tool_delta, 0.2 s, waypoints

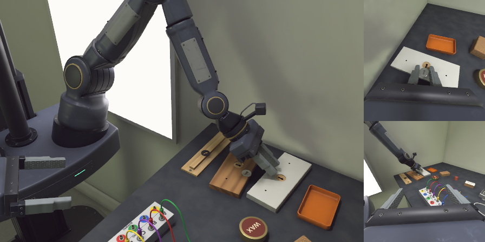R -227 483 486, 92 24 32, 34 -7 -94, 110. L 228 634 690, 69 66 -29, -38 0 -92, 24. Camera 675, 0 58 82, 100 1 0

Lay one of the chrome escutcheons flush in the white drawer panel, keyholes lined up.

R500500500500500500500 L498503503496500504496
